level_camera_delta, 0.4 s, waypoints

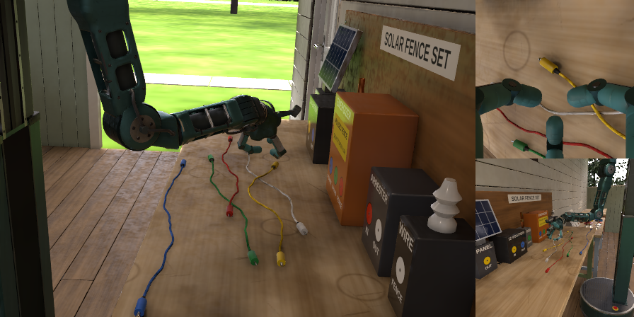R 98 396 1276, 24 79 56, -32 61 -72, 30, tips 0 -23 137, 20 11 137, -20 11 137. Base. Camera 469, 1 32 95, 100 -5 0

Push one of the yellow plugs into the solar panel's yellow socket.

R509521519500496500499t500500500i500500500m500500500 B500500500
